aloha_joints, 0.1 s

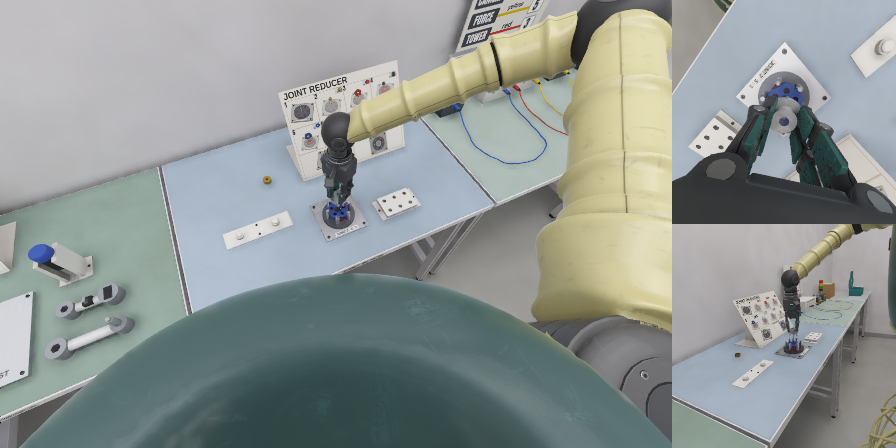R joints 100 38 53 114 85 59 -57, 635 -133 133, -1 0 -100, 75 67 0, 29. Torso joints 838. Base. Head -12 60. Camera 116 -16 850, 50 -10 -86, -21 -98 0
[1.740, 0.661, 0.928, 1.988, 1.478, 1.026, -0.992, 0.26, 0.838, 0.000, 0.000, 0.000, -0.207, 1.039]

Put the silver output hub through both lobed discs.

[1.709, 0.657, 0.927, 1.975, 1.449, 1.019, -0.985, 0.18, 0.840, 0.000, 0.000, 0.000, -0.208, 1.038]
